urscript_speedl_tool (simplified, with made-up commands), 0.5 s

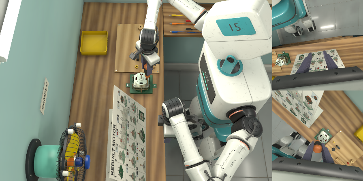R 45 1355 820, 0 100 0, -53 0 85, 31. L 121 1294 473, 0 100 0, -2 0 -100, 51. Base. Camera 1578, 0 89 46, 100 1 0

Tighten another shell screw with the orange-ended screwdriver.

right: speedl(in_tool([-0.005, 0.008, 0.000, -0.01, 0.01, 2.17]), a=5)
right: rq_move(211)
left: speedl(in_tool([0.000, 0.000, 0.000, 0.00, 0.00, 0.00]), a=5)
left: rq_move(154)
set_base([0.000, 0.000, 0.000])
